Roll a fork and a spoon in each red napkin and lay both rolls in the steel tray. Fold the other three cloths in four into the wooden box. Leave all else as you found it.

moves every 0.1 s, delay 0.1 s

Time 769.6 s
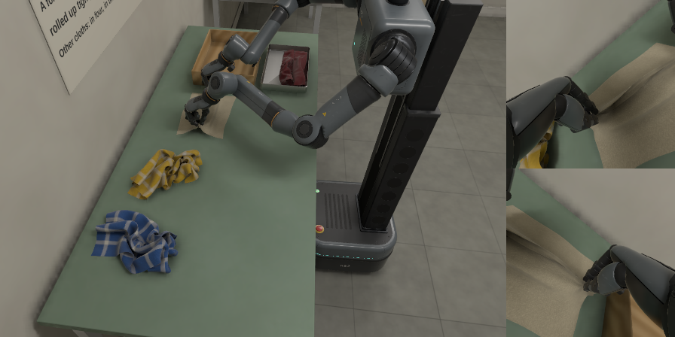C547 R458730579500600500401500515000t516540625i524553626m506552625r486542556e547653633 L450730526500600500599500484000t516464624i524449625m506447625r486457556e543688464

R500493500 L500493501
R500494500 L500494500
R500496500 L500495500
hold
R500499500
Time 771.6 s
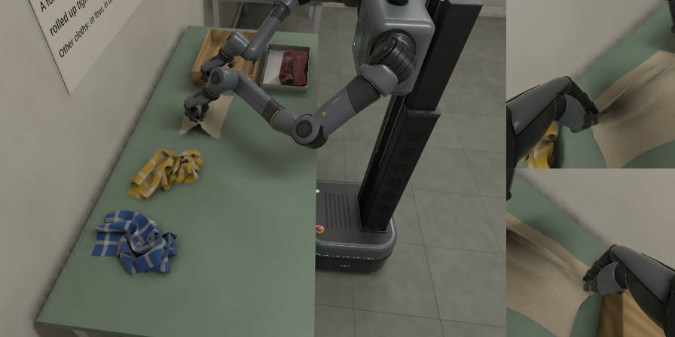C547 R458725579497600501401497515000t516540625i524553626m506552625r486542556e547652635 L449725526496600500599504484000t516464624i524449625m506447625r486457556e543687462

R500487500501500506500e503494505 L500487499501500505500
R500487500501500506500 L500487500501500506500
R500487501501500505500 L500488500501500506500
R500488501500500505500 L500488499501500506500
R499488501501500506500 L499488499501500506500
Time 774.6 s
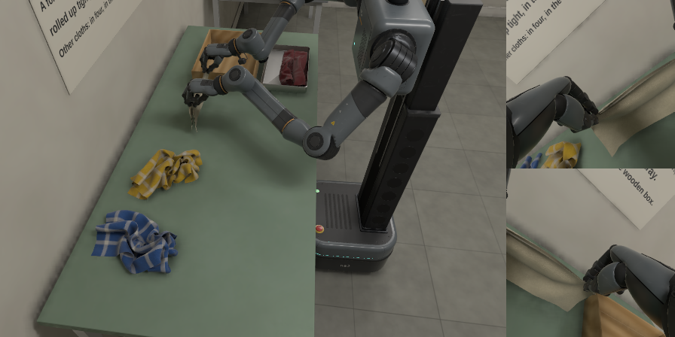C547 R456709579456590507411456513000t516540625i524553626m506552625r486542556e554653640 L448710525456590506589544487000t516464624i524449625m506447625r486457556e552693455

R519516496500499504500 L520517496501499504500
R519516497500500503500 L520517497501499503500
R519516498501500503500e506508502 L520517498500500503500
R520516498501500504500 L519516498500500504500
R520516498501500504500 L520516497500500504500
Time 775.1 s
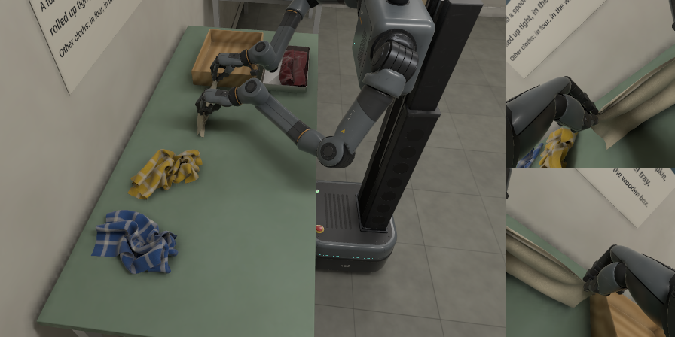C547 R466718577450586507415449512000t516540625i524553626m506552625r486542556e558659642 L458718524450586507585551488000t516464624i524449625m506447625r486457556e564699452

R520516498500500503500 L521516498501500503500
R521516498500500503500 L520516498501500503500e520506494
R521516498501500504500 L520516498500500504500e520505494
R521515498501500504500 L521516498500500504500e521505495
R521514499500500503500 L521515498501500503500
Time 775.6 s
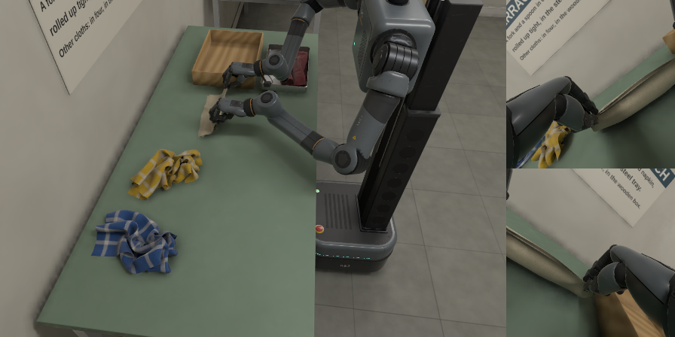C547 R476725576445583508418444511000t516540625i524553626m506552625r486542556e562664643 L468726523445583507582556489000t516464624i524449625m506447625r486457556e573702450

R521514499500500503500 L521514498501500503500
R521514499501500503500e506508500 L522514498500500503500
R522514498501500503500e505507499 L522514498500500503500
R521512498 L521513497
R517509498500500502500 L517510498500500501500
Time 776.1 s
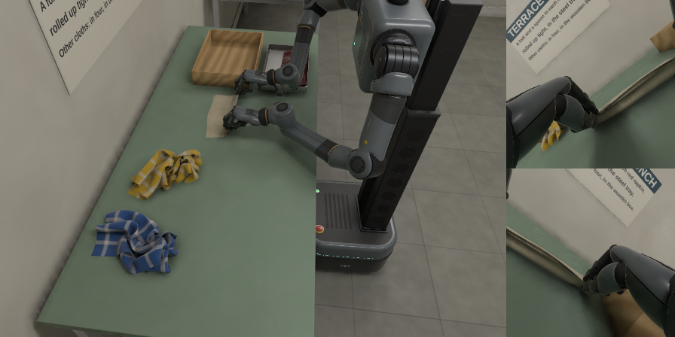C547 R488733575440580508421439511000t516540625i524553626m506552625r486542556e566670643 L481734522440580508579561489000t516464624i524449625m506447625r486457556e587704447

R513507499 L513506499500500501500
R507504500 L506503499
hold
hold
L500500500
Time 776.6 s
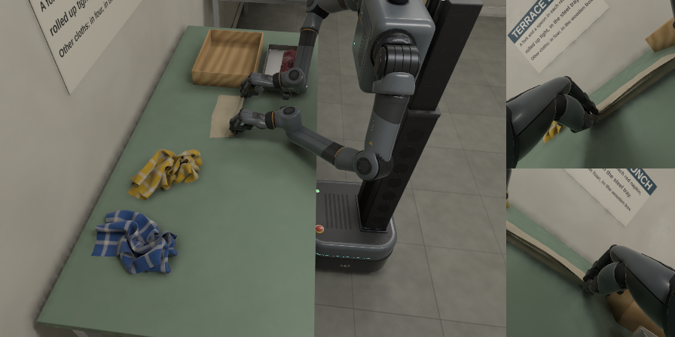C547 R492735575439579508422438511000t516540625i524553626m506552625r486542556e568672643 L484736522439579508578561489000t516464624i524449625m506448625r486457556e590704447

Rt502518494 Lm500506497
R501499500t502511496i500495498m500497497r500500502 L501499500t501491497i500504499m500502498r500501502
R501498500t501499498i500505499m500506499r500499505 L501499499t501500499i501493500m500494499r500501505
R501498500t501490499i501510500m500512500r500500507 L501499499t500507500i501492499m500488500r500502509
R502498500t501488499i501515500m500512500r500499505 L502498500t500509500i501486500m500489500r500501508
Ri501509499r500499505 L502498500i501489500m500493501
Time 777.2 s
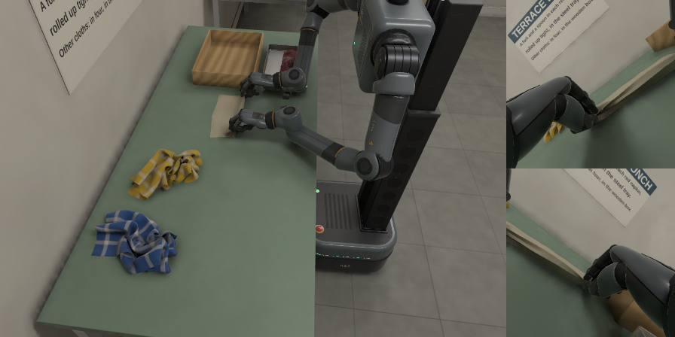C547 R492735575439579508422439511009t517535623i525560625m506560624r487542562e568671643 L485735521439579508578561489009t517467623i524443624m506439624r487460564e590704446

R501499500i500503499r500498504 L502498500t500503500i501494500r500500502
R501499500t500499500r500499503
Ri500499500 L500500500
hold
hold
R504500499 L504500499
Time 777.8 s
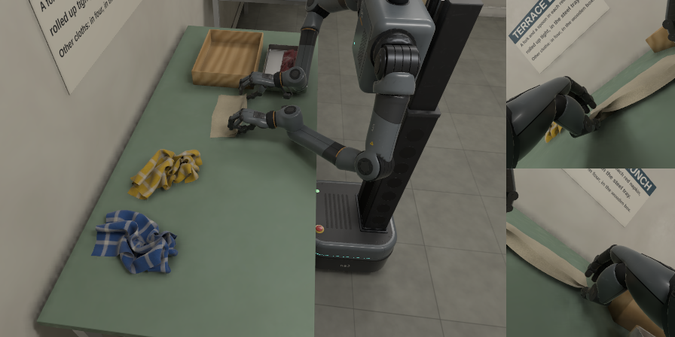C547 R493734575439579508422439511020t517528623i525565624m506566624r487540567e568671643 L485735521439579508578561489021t517472623i525435624m506435625r487460567e591704446

R508499499 L508499498
R513497499 L513497497
R514495499 L514495496
R511492498500499497500 L511492495500500497500
R507488498500498493500e500487508 L506487494499500494500e500496492
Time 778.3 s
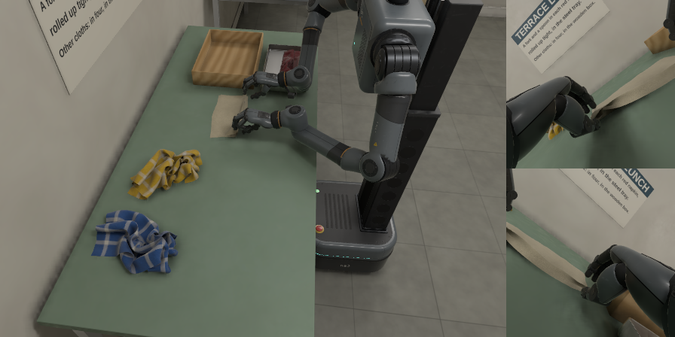C547 R498733574439579508422439511020t517528623i525565624m506566624r487540567e571670645 L491733520440579508579561489021t517472624i525435624m506435625r487460567e595703443

R503484499499498492500e498482509 L502483495499500492500
R501482499499498491500 L501482495498500491500
R500481498499498491500 L500481495498500491500
R500481498499498492500 L500482495499500492500
R500485499499499493500 L500485496499500493500
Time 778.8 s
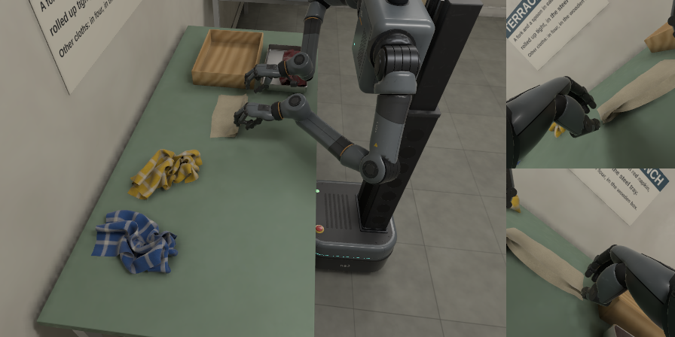C547 R500724573452588505413452508020t517528623i525565624m506566624r487540567e571661650 L492724517453588507587548488021t517472624i525435624m506435625r487460567e591701440

R500489499499499495500 L501489497499500495500
R500494499 L501494499
R501498500500500499500
hold
hold
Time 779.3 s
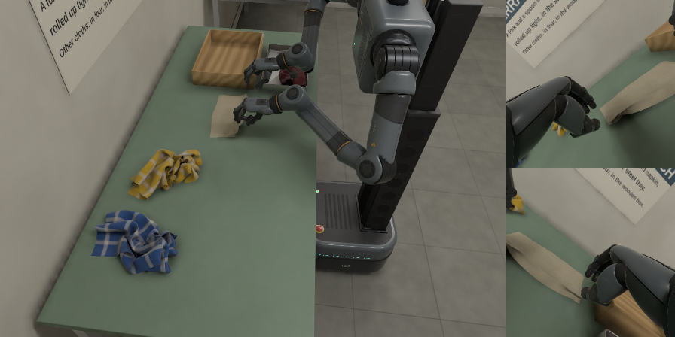C547 R500720573458591503410458508020t517528623i525565624m506566624r487540567e571659651 L493721516458590506590543487021t517472624i525435624m506435625r487460567e589700439

R497499498501497499500t500496500i500504500m500504500 L498498496500499499500t500503500i500497500m500497500
R495498496501493497500t500490500i501509500m500509500 L496496491500499497500t500508500i501492500m500492500
R493497495501488496500t500488500i501512500m500512500 L493494486499499496500t500507500
R491497493501485495500 L492492483499499495500
R490496492502484494500e496479503 L492491482499499495500i500499500e491490489
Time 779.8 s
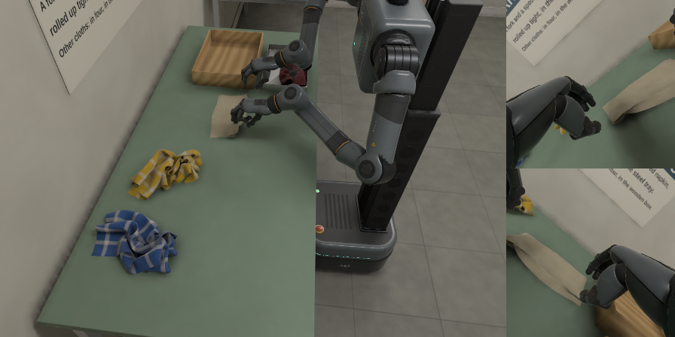C547 R499719571461592500408461498037t517520623i526574624m506574624r487540567e571655652 L491719512461592505591539488033t517478624i526428625m506428625r487460567e588699438

R490495492502484494500 L492491482499499495500e491489488
R490495493501484494500 L491491481500499495500
R490496492501484494500 L492492481500499495500
R490496492501484494500 L492491482499499495500
R490496492501484494500 L492491482499498495500
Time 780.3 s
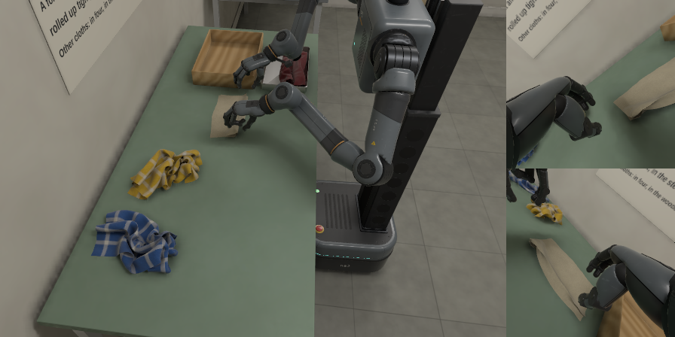C547 R493717566474596493410473466046t517516623i526578624m506578624r487540567e567644652 L487714501471596504595529490036t516479623i526427625m506427625r487460567e583693431

R489496492502484494500 L491492482499498495500
R489496492502484494500 L491492483499499495500
R490499491502484495500 L491493483499499495500
R490502491502484496500 L491495485500499495500
R490504491503483497500 L491497487500500495500
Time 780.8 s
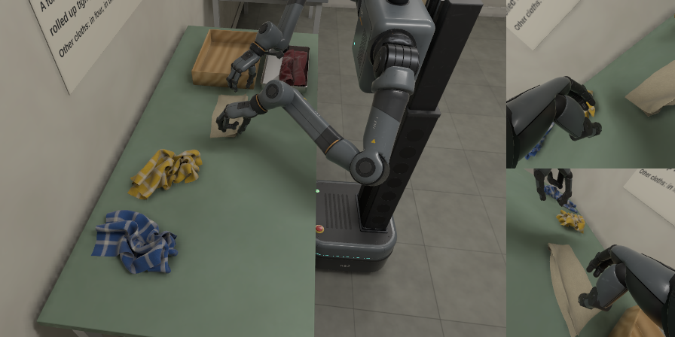C547 R488717562487599490422484439046t517516623i526578624m506578624r487540567e558635647 L482710492480598502598520492036t517479623i526427625m506427625r487460567e579689428

R490505492503483498500 L491498487499500496500
R490506491503483498500 L491497488499500496500
R490506491503484498500 L491498488500500496500
R489505491503484498500 L491498488500500496500
R489506491504483498500 L491497488499500496500
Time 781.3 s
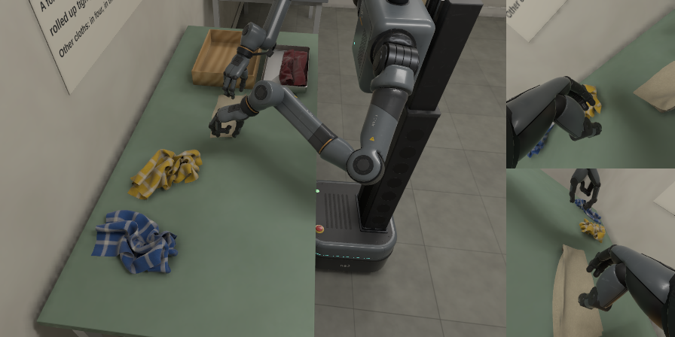C547 R483719557493599492442489419046t517516623i526578624m506578624r487540567e548624637 L478710486488599501599513491036t517479623i526427625m506427625r487460567e576686426

R489506491504483499500e476478455 L492498488499500495500
R489506491504484498500e480488458 L491498488500500495500e491491496
R490506492503484498500e482495459 L491498488500500496500
R491505491503484498500e486500465 L491497489499500496500
R493505492503487498500e489508476 L493498490499500497500
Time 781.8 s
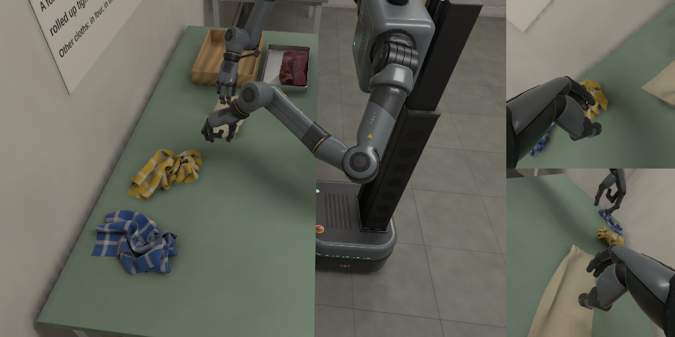C547 R477723552498600497473497404046t517516623i526578624m506578624r487540567e534614610 L473709479497600500600503491036t517479623i526427625m506427625r487460567e570681424

R494503495502491499500 L495498493500500498500
R498502498501495499500 L498499497
hold
hold
hold
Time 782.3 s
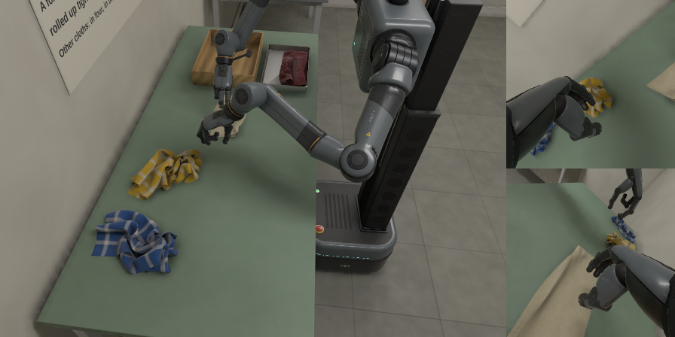C547 R475724551500600500485500401046t517516623i526578624m506578624r487540567e532616605 L471708476500600500600500491036t517479623i526427625m506427625r487460567e569680424

R501504499500499500500
R502508499e499509504
R503513498500497500500e498515505
R503515498499496500500e498518505
R504517498e499518506
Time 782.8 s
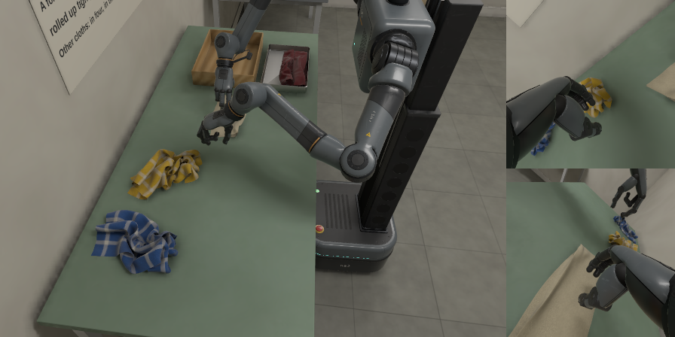C547 R476728550500600500488500401046t517516623i526578624m506578624r487540567e531622606 L471708476500600500600500491036t517479623i526427625m506427625r487460567e569680424

R503517498500499501500e499519506
R503514498e500514505
R502509499500500500500e500511504
R500504499
hold
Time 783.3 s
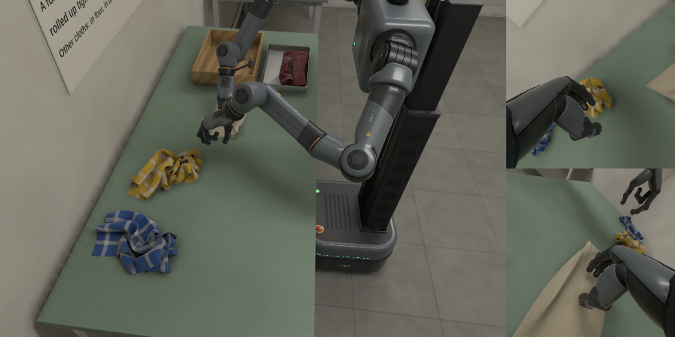C547 R477735549500600500490500401046t517516623i526578624m506578624r487540567e531628609 L471708476500600500600500491036t517479623i526427625m506427625r487460567e569680424

hold
hold
R500502500
R500504500
Re501504503
hold
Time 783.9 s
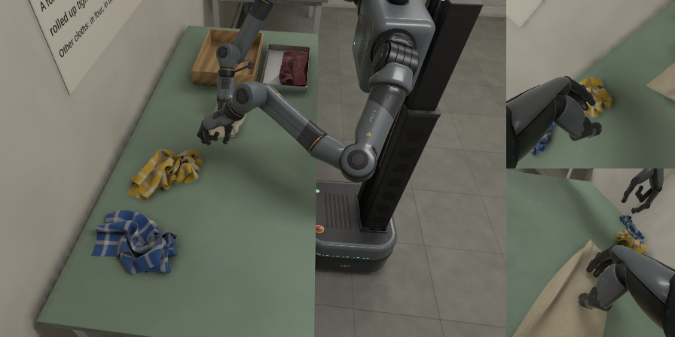C547 R477737549500600500490500401046t517516623i526578624m506578624r487540567e531630609 L471708476500600500600500491036t517479623i526427625m506427625r487460567e569680424

R500500501
hold
hold
R500502500
R500504500
R501503500e501505503
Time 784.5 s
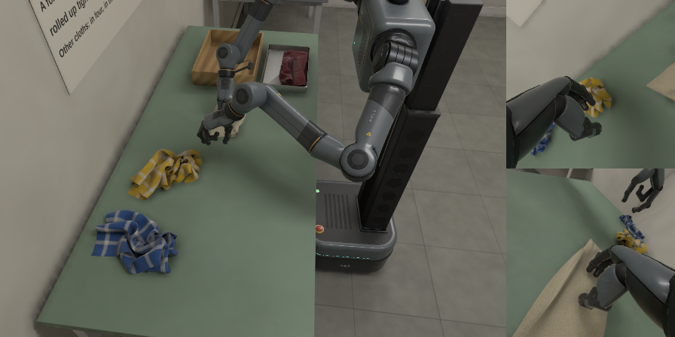C547 R477738549500600500490500401046t517516623i526578624m506578624r487540567e531631609 L471708476500600500600500491036t517479623i526427625m506427625r487460567e569680424

R501502500
hold
hold
hold
Rt500505500i500496500m500496500
hold
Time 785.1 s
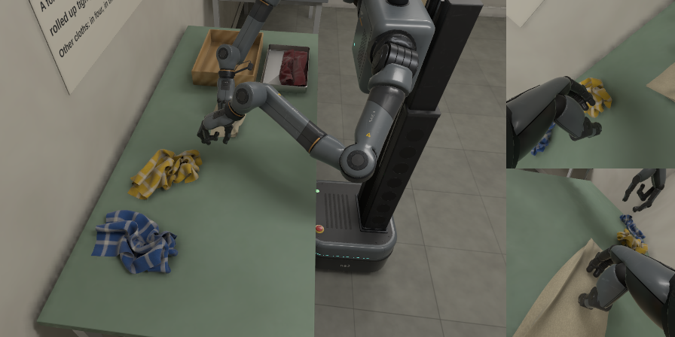C547 R477738549500600500490500401046t517516623i526578624m506578624r487540567e531632610 L471708476500600500600500491036t517479623i526427625m506427625r487460567e569680424

Ri500496500m500496500
Rt500504500i500496500m500496500
Rt500504500i500496500m500496500
Ri500496500m500496500
Rt500504500i500496500m500496500
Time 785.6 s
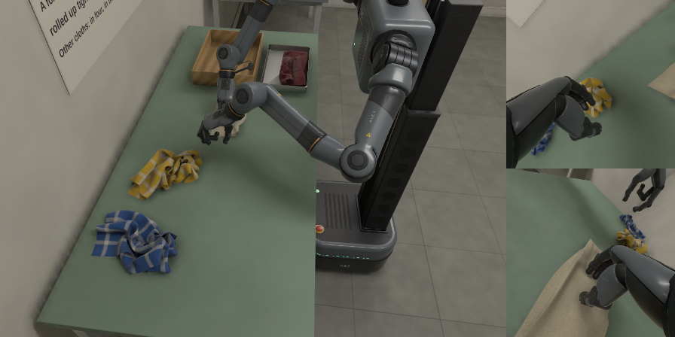C547 R477738549500600500490500401034t516520623i526571624m506571624r487540567e531632610 L471708476500600500600500491036t517479623i526427625m506427625r487460567e569680424

Rt500504500i500496500m500496500
Rt500504500i500496500m500496500
Rt500504500i500496500m500496500
Rt501505500i500496500m500496500
Ri500496500m500496500
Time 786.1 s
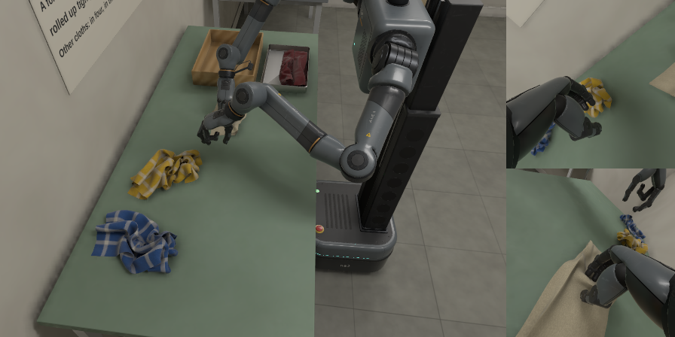C547 R477738549500600500490500401025t516524624i525566624m506565624r487540567e531631610 L471708476500600500600500491036t517479623i526427625m506427625r487460567e569680424

Rt501505500i500496500m500496500
Rt500505500i500496500m500496500
Rt500505500i500496500m500496500
Rt500505500i500495500m500496500
Rt500505500i500495500m500496500
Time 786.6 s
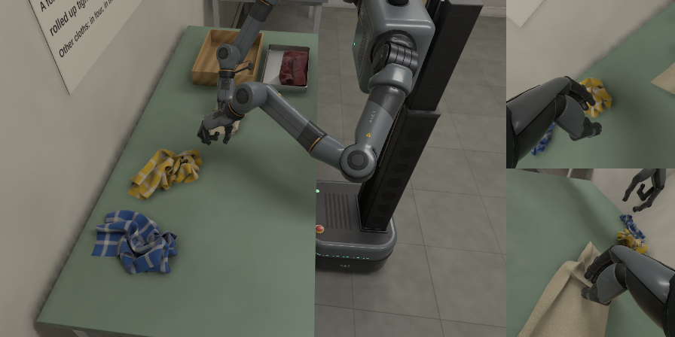C547 R477738549500600500490500401013t516530624i525560625m506559624r487540567e531631610 L471708476500600500600500491036t517479623i526427625m506427625r487460567e569680424

Rt500506500i500495500m500495500
Rt500506500i499494500m500495500
Rt501507500i499494500m500495500
Rt501507499i499494499m500495500
Rt501508500i499494499m500495500
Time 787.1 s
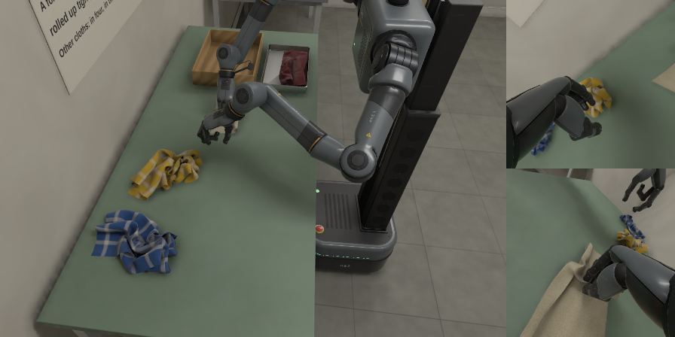C547 R477737549500600500490500401001t516535625i524553625m506552625r487540567e531631610 L471708476500600500600500491036t517479623i526427625m506427625r487460567e569680424

Rt501507498i500496499m500498499
Rt501512497i499493498m500496498r500500498
Rt501516495i499491497m500493497r500500497
Rr500500497
Rr500500497
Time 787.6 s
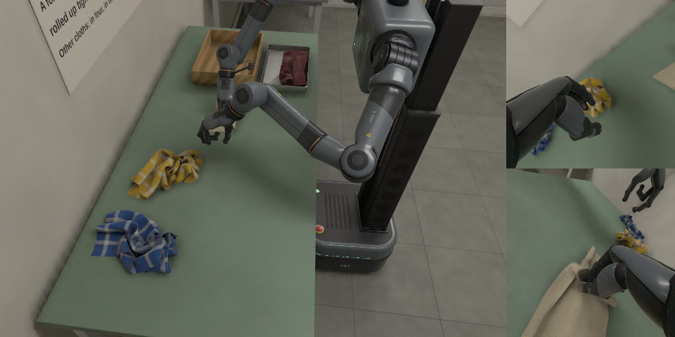C547 R477737549500600500490500401000t516536625i524551625m506551625r487540565e531631610 L471708476500600500600500491036t517479623i526427625m506427625r487460567e569680424

Rr500500497
Rr500500497
Rr500500497
Rr500500497
hold
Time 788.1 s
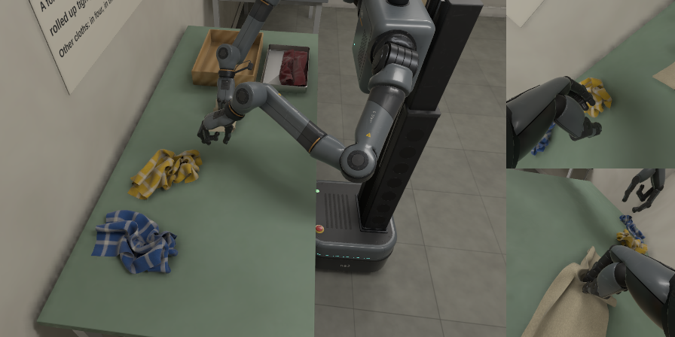C547 R477737549500600500490500401000t516536625i524551625m506550625r487540560e531631610 L471708476500600500600500491036t517479623i526427625m506427625r487460567e569680424

Rr500501498
hold
Rr500501499
Rr500501499
Rr500501499
Rr500501499
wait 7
R500500501t502517495i499491497
R500497501t502521493i499489496m500492495
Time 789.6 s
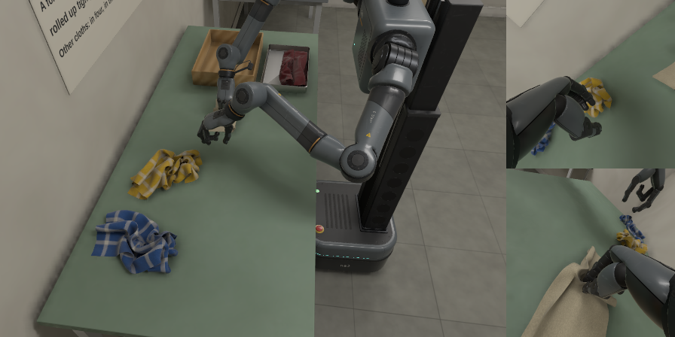C547 R477737549500600500490500401000t516536625i524551625m506550625r486543556e531631610 L471708476500600500600500491036t517479623i526427625m506427625r487460567e569680424

R500492501t502522492m500491495
R500486500
R500484500
R501485500e503493507
R500485500
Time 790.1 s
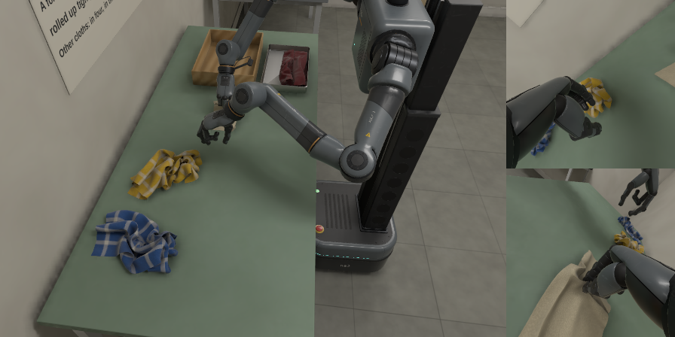C547 R477732549500600500490500401000t517537625i524551625m506550625r486543556e532627611 L471708476500600500600500491036t517479623i526427625m506427625r487460567e569680424

R500485500
R500485500
R500485500500501500500
R500485500500502500500
R500485500500503499500
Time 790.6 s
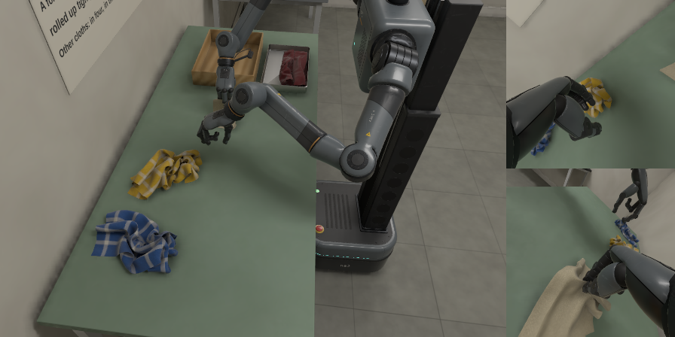C547 R477723549500600500489500401000t517537625i524551625m506550625r486543556e534621613 L471708476500600500600500491036t517479623i526427625m506427625r487460567e569680424

R499485500500503499500
R499485500500502500500
R500486500500502500500
R500485500500503500500
R499485500500503500500
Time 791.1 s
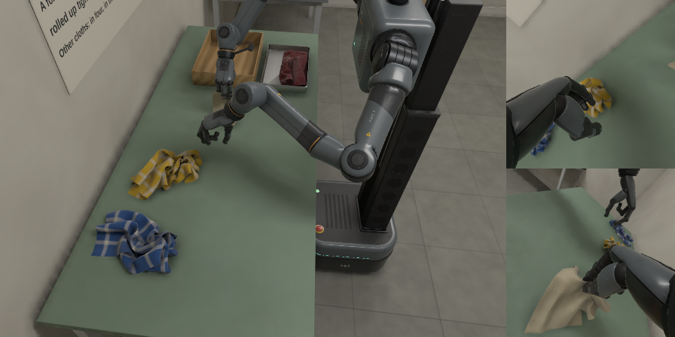C547 R477716549500600500485500401000t517537625i524551625m506550625r486543556e535616614 L471708476500600500600500491036t517479623i526427625m506427625r487460567e569680424

R499485500500502500500e504494505
R499485500500502500500
R499485501500503500500
R500485501500503500500
R500486500500502500500
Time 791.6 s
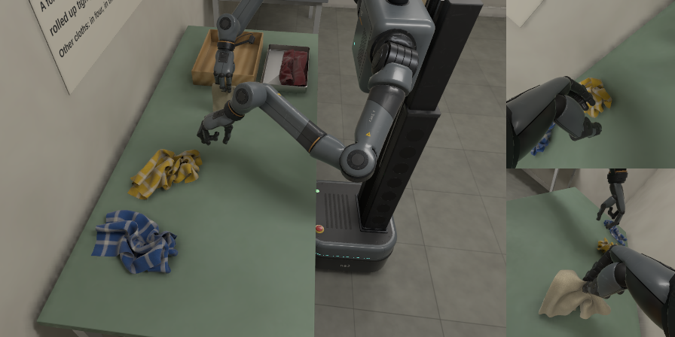C547 R476708549500600500480500402000t517537625i524551625m506550625r486543556e537611616 L471708476500600500600500491036t517479623i526427625m506427625r487460567e569680424

R499485500500502500500
R499486500500503500500e504494504
R500488500e504496505
R500492500500501500500
R500495500
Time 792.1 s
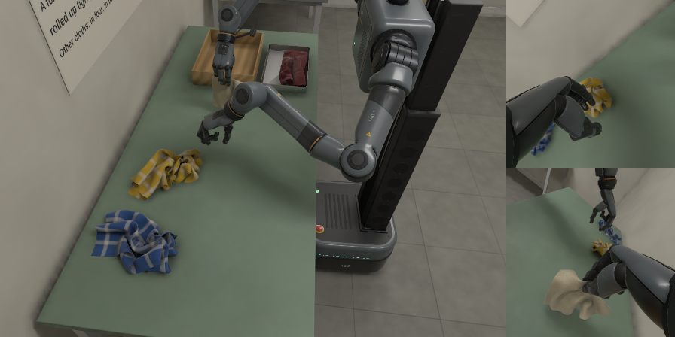C547 R476700549500600500475500403000t517537625i524551625m506550625r486543556e540606617 L471708476500600500600500491036t517479623i526427625m506427625r487460567e569680424

hold
hold
hold
hold
hold
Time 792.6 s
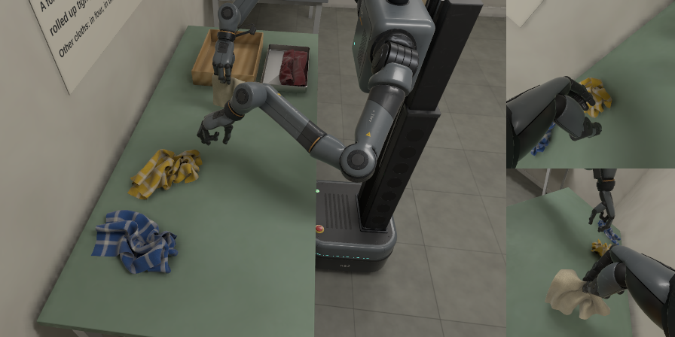C547 R476699549500600500475500403000t517537625i524551625m506550625r486543556e540606617 L471708476500600500600500491036t517479623i526427625m506427625r487460567e569680424

hold
hold
hold
hold
hold
R500494505501500500500e503498504
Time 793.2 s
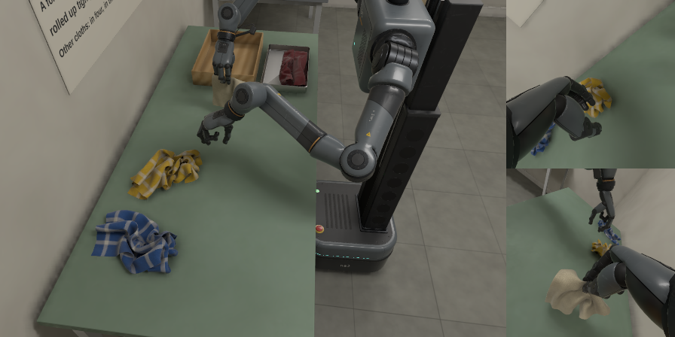C547 R476699549500600500475500403000t517537625i524551625m506550625r486543556e540606617 L471708476500600500600500491036t517479623i526427625m506427625r487460567e569680424

R501487511502500499500e506496508
R502480517503499499500e509495512
R502476522503498499500e512493514
R502477526503498499500e512495515
R503481528504498499500e512499517
